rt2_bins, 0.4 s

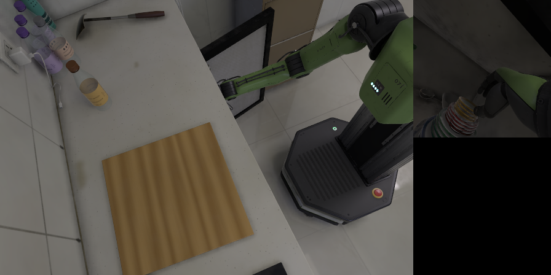R 634 -384 216, 76 -8 -65, 64 -7 76, 31, tips 15 23 125, 24 69 126, 7 69 125, -10 40 66. Base. Camera 636 255 1254, -5 -43 -90, -93 35 -11

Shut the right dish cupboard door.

0 127 128 132 128 129 128 174 128 128 128 128 128 128 128 128 128 128 128 128 128 128 128
